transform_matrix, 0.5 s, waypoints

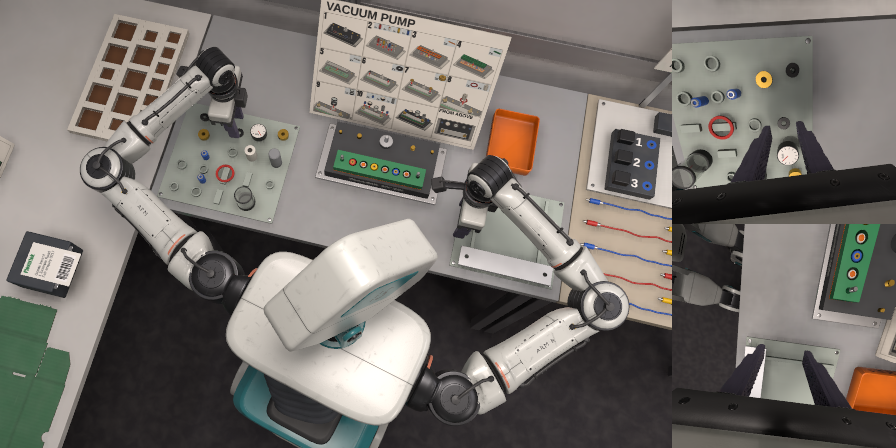R 427 -133 953, 0 0 -100, 98 22 0, 62. L 421 450 905, 0 0 -100, 95 31 0, 40. Base. Camera -69 -76 2267, 26 14 -96, 45 -89 -1
right matrix: -0.220 0.976 0.003 0.427 0.976 0.220 0.004 -0.133 0.004 0.004 -1.000 0.953; gripper: 0.062
left matrix: -0.315 0.949 -0.001 0.421 0.949 0.315 -0.002 0.450 -0.001 -0.001 -1.000 0.905; gripper: 0.040
base: 0.000 0.000 0.000

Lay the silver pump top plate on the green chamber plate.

right matrix: -0.220 0.976 -0.005 0.400 0.976 0.220 0.000 -0.267 0.001 -0.005 -1.000 0.922
left matrix: -0.315 0.949 -0.002 0.421 0.949 0.315 0.000 0.449 0.000 -0.002 -1.000 0.905
